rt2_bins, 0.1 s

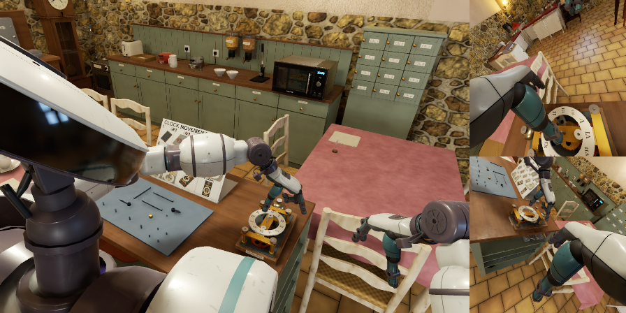R 495 -456 251, 0 0 -100, 87 50 -1, 119, tips 21 -14 152, 30 130 154, 6 130 155. L 721 -196 152, -2 -1 -100, -24 97 0, 83, tips 22 12 152, 22 -129 153, 8 -55 93. Base. Camera -108 -245 837, 83 25 -50, 30 -95 3

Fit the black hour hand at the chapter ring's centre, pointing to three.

0 128 128 128 128 128 128 0 128 128 128 128 128 128 128 128 128 128 132 130 128 128 132 111 128 125 128 128 131 128 128 128 128 128 128 128
